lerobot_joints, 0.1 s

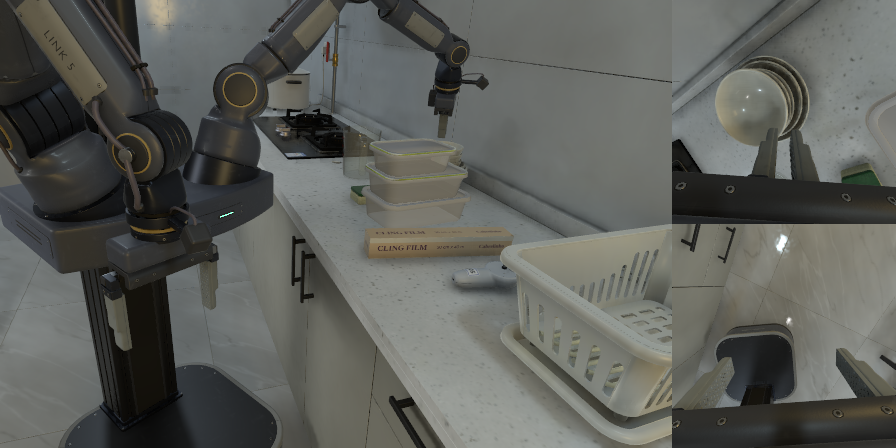R joints -4 33 -3 118 -33 35 29, 398 -200 909, 0 0 -100, 0 -100 0, 110. L joints 45 29 -24 70 -12 54 -33, 278 726 1008, -10 27 -96, 39 -88 -29, 13. Torso joints 568. Base. Camera 867 -455 1264, -57 72 -39, 76 64 6
{"right_j1.pos": -3.8, "right_j2.pos": 32.8, "right_j3.pos": -3.5, "right_j4.pos": 117.8, "right_j5.pos": -33.4, "right_j6.pos": 34.5, "right_j7.pos": 29.5, "right_grip.pos": 100, "left_j1.pos": 44.5, "left_j2.pos": 29.1, "left_j3.pos": -23.6, "left_j4.pos": 70.2, "left_j5.pos": -12.3, "left_j6.pos": 54.0, "left_j7.pos": -33.0, "left_grip.pos": 11, "t1.pos": 567.8, "forward.pos": 0.0, "left.pos": 0.0, "turn_left.pos": 0.0}

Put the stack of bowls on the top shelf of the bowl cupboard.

{"right_j1.pos": -3.9, "right_j2.pos": 32.8, "right_j3.pos": -3.4, "right_j4.pos": 117.7, "right_j5.pos": -33.4, "right_j6.pos": 34.6, "right_j7.pos": 29.5, "right_grip.pos": 100, "left_j1.pos": 47.8, "left_j2.pos": 29.1, "left_j3.pos": -23.0, "left_j4.pos": 67.6, "left_j5.pos": -7.4, "left_j6.pos": 58.2, "left_j7.pos": -31.3, "left_grip.pos": 14, "t1.pos": 567.7, "forward.pos": 0.0, "left.pos": 0.0, "turn_left.pos": 0.0}
